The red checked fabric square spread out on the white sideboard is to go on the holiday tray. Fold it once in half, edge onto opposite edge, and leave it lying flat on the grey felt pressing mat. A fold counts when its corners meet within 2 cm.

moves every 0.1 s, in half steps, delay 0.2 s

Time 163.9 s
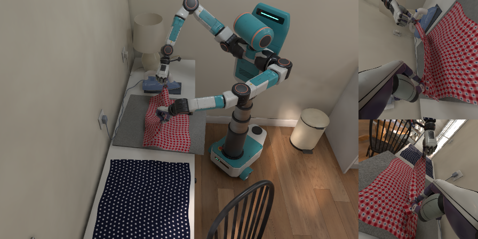C545 R489786604500600499476499403000t522547619i521561622m507536587r491531582l481533574e522683678 L487784516461590481538497408000t523451618i521437623m507464587r491469579l481468572e589736522

R556556486 L554562487504524493500e515524492
R554558487 L552564490503522495500
R554558487 L549562491502522496500
R553550488 L547554492501520498500
R547542490e479528471 L541546494503518499500
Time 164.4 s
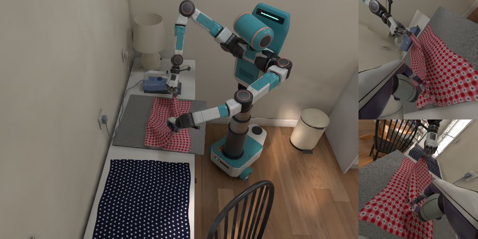C545 R504802601501600499476500403000t522547619i521561622m507536587r491531582l481533574e515691672 L502802512464593492516498401000t523451618i521437623m507464587r491469579l481468572e594744518

R539534493e482522473 L535534493503516499500
R532524494e487520482 L529526496503512499500
R519512498e493512492 L516514499
Re498506499 L506504501501502498500
R500500500
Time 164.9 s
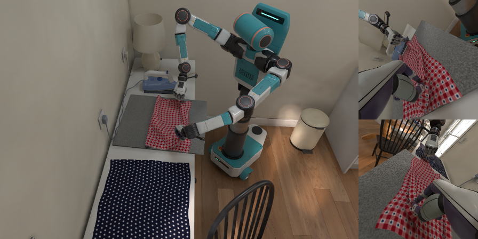C545 R516812598501600499476499403000t522547619i521561622m507536587r491531582l481533574e511696666 L512812511463593499502500400000t523451618i521437623m507464587r491469579l481468572e598749517

hold
hold
hold
L499498502
R496500503 L496500503
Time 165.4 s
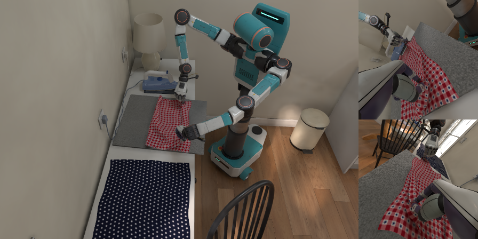C545 R516812598501600499476499403000t522547619i521561622m507536587r491531582l481533574e511697666 L512812511464593499502500400000t523451618i521437623m507464587r491469579l481468572e597749517

L496498503
hold
hold
hold
hold
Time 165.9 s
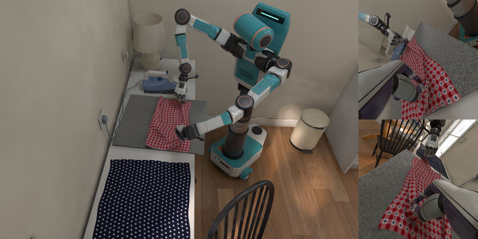C545 R515812598501600499476499403000t522547619i521561622m507536587r491531582l481533574e511697666 L511812511464593499501500400000t523451618i521437623m507464587r491469579l481468572e596749518

R517502497501498503500 L515504496
R533506496 L529508492502502501500
R540508496500498500500 L537512489503502499500
R539512497500496500500 L535514493503502499500
R534520499 L530520499504502497500
